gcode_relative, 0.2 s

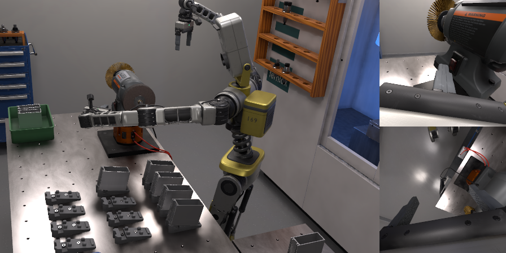R 391 -98 494, 0 0 -100, 0 100 0, 110. L 607 251 222, 23 -97 -9, -97 -23 0, 0. Base. Camera -507 1761 1010, 37 -83 -42, -90 -44 8

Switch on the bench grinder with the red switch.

T2 G91 G1 X-0.1 Y-21.4 Z5.5 A0.0 B-0.1 C-1.6 S0.0
